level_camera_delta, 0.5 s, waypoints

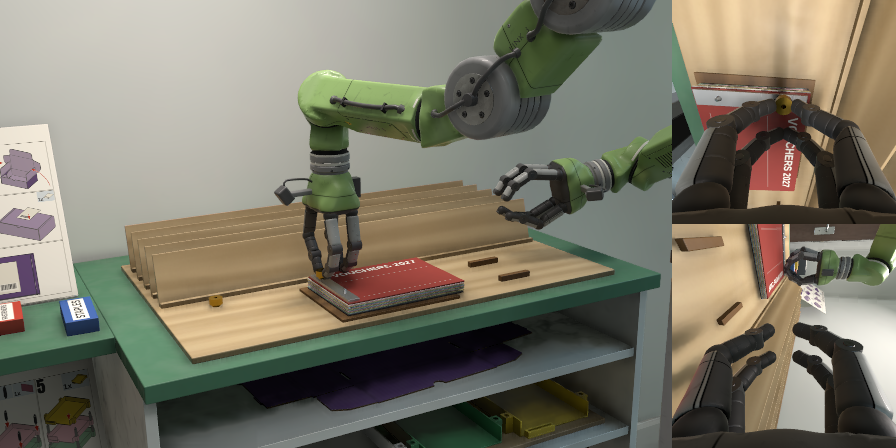R 284 326 1348, -96 21 -17, -20 -98 -9, 19, tips 18 -17 147, 18 17 147, -18 17 147, -18 -18 147. L -16 381 1193, 0 100 0, -47 0 88, 13, tips 19 14 146, 18 -16 146, -18 -5 145, -18 5 145. Base. Camera 1257, -1 25 97, 100 3 0

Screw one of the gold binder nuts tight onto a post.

R500500500500500500501t500500499i500500500m500500500r500500500 L498500479499633500487t500482492i502524489m500523487r500477487 B500500500
